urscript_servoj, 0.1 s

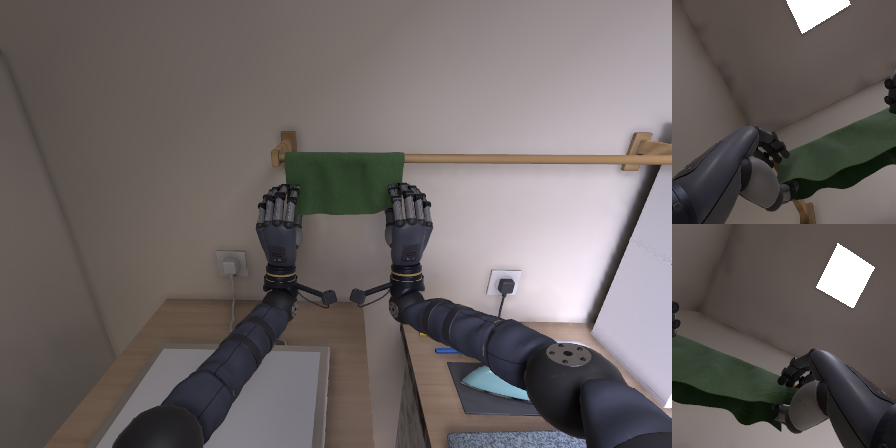R joints 80 10 -106 38 -77 -94 164, 747 -110 1198, 78 16 61, -60 -12 79, 24, tips 16 30 123, 21 68 124, 4 71 124, -13 70 122, -28 72 109. L joints 62 -2 -35 30 31 77 -6, 751 79 1193, 77 -18 61, 59 -14 -79, 34, tips 15 -24 124, 21 -72 125, 4 -73 125, -13 -71 122, -28 -74 109. Torso joints 659. Base. Head 0 24. Camera 143 0 1406, 91 0 -41, 0 -100 0
servoj([1.3930, 0.1761, -1.8577, 0.6667, -1.3504, -1.6456, 2.8620]) # right
rq_move(190) # right
set_thumb([0.016, 0.030, 0.123]) # right
set_index([0.021, 0.068, 0.124]) # right
set_middle([0.004, 0.071, 0.124]) # right
set_ring([-0.013, 0.070, 0.122]) # right
set_little([-0.028, 0.072, 0.109]) # right
servoj([1.0867, -0.0346, -0.6123, 0.5235, 0.5470, 1.3400, -0.1003]) # left
rq_move(166) # left
set_thumb([0.015, -0.024, 0.124]) # left
set_index([0.021, -0.072, 0.125]) # left
set_middle([0.004, -0.073, 0.125]) # left
set_ring([-0.013, -0.071, 0.122]) # left
set_little([-0.028, -0.074, 0.109]) # left
set_torso([0.659])
set_base([0.000, 0.000, 0.0000])
set_head([-0.0001, 0.4172])

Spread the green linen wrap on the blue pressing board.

servoj([1.3984, 0.1956, -1.8611, 0.7050, -1.3494, -1.6318, 2.8433]) # right
rq_move(255) # right
set_thumb([0.018, 0.051, 0.115]) # right
set_index([0.021, 0.056, 0.121]) # right
set_middle([0.004, 0.063, 0.123]) # right
set_ring([-0.013, 0.067, 0.122]) # right
set_little([-0.028, 0.068, 0.109]) # right
servoj([1.0668, -0.0218, -0.6132, 0.5684, 0.5473, 1.3032, -0.1132]) # left
rq_move(193) # left
set_thumb([0.015, -0.027, 0.124]) # left
set_index([0.021, -0.063, 0.126]) # left
set_middle([0.004, -0.063, 0.126]) # left
set_ring([-0.013, -0.065, 0.122]) # left
set_little([-0.028, -0.069, 0.109]) # left
set_base([0.000, 0.000, -0.0005])
